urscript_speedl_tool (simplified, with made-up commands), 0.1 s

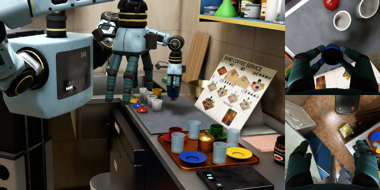R -20 191 732, 0 100 0, 37 0 93, 112, tips 19 -66 131, 19 66 131, -19 66 131, -19 -66 131. L 155 406 1549, 1 100 1, 21 -1 98, 34, tips 19 24 130, 19 -26 131, -19 -25 131, -19 24 131. Base. Camera 526, 1 27 96, 100 -3 0

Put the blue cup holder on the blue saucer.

right: speedl(in_tool([0.000, 0.000, 0.000, 0.00, 0.00, 0.00]), a=5)
right: rq_move(0)
right: set_thumb([0.000, 0.000, 0.000])
right: set_index([0.000, 0.000, 0.000])
right: set_middle([0.000, 0.000, 0.000])
right: set_ring([0.000, 0.000, 0.000])
left: speedl(in_tool([-0.072, -0.219, -0.029, -0.03, 0.00, 0.32]), a=5)
left: rq_move(212)
left: set_thumb([0.000, 0.000, 0.000])
left: set_index([0.000, 0.000, 0.000])
left: set_middle([0.000, 0.000, 0.000])
left: set_ring([0.000, 0.000, 0.000])
set_base([0.000, 0.000, 0.00])
